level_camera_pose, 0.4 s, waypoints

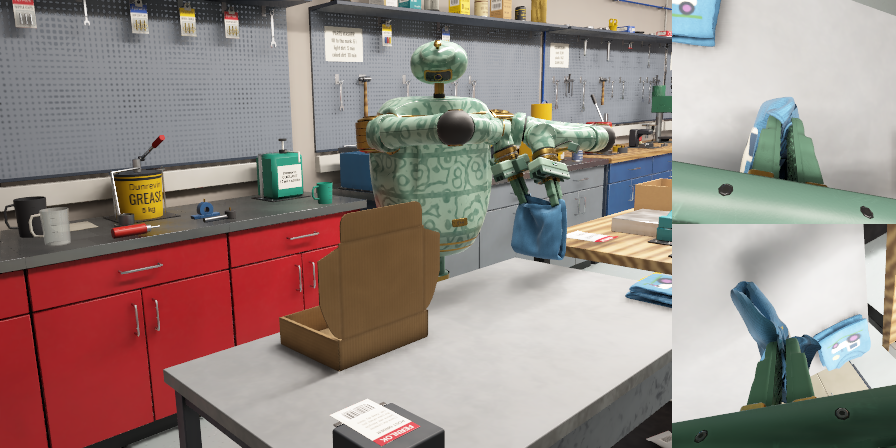R 533 277 1713, 33 92 -23, 86 -19 47, 6. L 592 275 1615, 6 83 -56, -85 -26 -47, 8. Base. Camera 525, -1 19 98, 100 4 0
R633569678533592477586481547006 L648569654506583444415474453008 B500500500

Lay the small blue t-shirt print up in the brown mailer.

R634568679533591477586481547004 L648568654506582444415475454005
